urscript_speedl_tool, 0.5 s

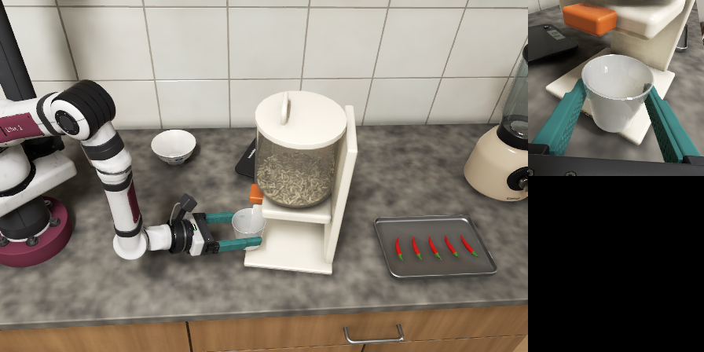R -8 733 625, 87 29 39, 41 0 -91, 63. Camera 808, 2 68 73, 100 -3 0

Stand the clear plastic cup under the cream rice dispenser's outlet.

speedl(in_tool([0.022, -0.001, 0.083, -0.17, 0.00, 0.05]), a=5)
rq_move(60)
